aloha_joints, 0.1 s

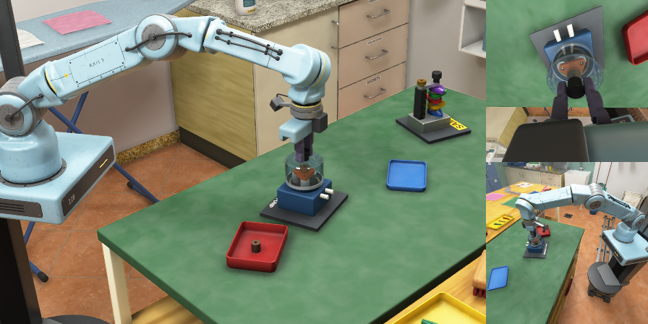R joints -9 60 -25 46 -6 92 -16, 750 4 139, 0 0 -100, -35 -94 0, 23. Torso joints 562. Base. Camera 1046 -1432 920, -26 84 -48, 96 27 -5
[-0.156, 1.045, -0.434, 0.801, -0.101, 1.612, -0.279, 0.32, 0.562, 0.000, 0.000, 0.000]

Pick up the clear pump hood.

[-0.157, 1.048, -0.432, 0.811, -0.095, 1.595, -0.274, 0.00, 0.562, 0.000, 0.000, 0.000]
